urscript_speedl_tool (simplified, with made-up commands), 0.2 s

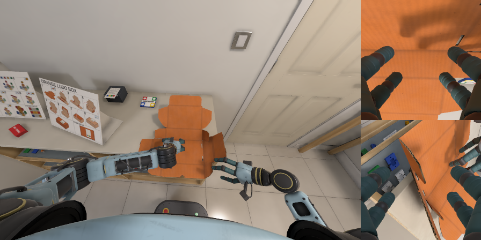R 178 560 160, -69 63 35, -57 -77 28, 70, tips 19 -43 131, 19 43 131, -19 43 131, -19 -43 131. L -34 596 310, 7 76 64, -100 2 9, 61, tips 19 39 131, 19 -39 131, -19 -32 131, -19 32 131. Base. Head 4 52. Camera 1446, 0 79 62, 100 0 0

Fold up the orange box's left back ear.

right: speedl(in_tool([-0.001, 0.118, 0.044, 0.63, 0.13, -0.29]), a=5)
right: rq_move(94)
right: set_thumb([0.000, 0.000, 0.000])
right: set_index([0.000, 0.000, 0.000])
right: set_middle([0.000, 0.000, 0.000])
right: set_ring([0.000, 0.000, 0.000])
left: speedl(in_tool([-0.094, 0.184, 0.009, 0.34, 0.11, -0.04]), a=5)
left: rq_move(136)
left: set_thumb([0.000, -0.022, 0.000])
left: set_index([0.000, 0.030, 0.001])
left: set_middle([0.000, 0.000, 0.000])
left: set_ring([0.000, 0.000, 0.000])
set_base([0.000, 0.000, 0.00])
set_head([0.00, 0.00])
